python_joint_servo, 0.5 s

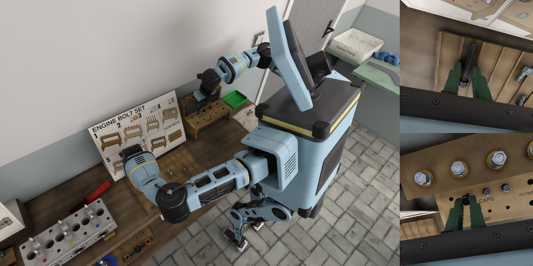R joints 117 0 -100 82 85 -80 89, 507 68 169, 27 -2 -96, -11 -99 -1, 13. L joints 83 75 -83 89 84 -73 8, 438 523 23, 1 -1 -100, -10 -99 1, 21. Torso joints 473. Base. Camera -87 753 1002, 42 -50 -76, -71 -70 7
right.servo_j([2.042, 0.002, -1.753, 1.426, 1.480, -1.393, 1.554])
right.gripper.move(0.013)
left.servo_j([1.457, 1.314, -1.443, 1.552, 1.472, -1.278, 0.141])
left.gripper.move(0.021)
torso.move(0.473)
base.move(0.000, 0.000, 0.000)

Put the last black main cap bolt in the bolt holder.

right.servo_j([1.968, -0.012, -1.819, 1.416, 1.418, -1.321, 1.582])
right.gripper.move(0.000)
left.servo_j([1.452, 1.311, -1.446, 1.547, 1.472, -1.275, 0.140])
left.gripper.move(0.000)
torso.move(0.474)
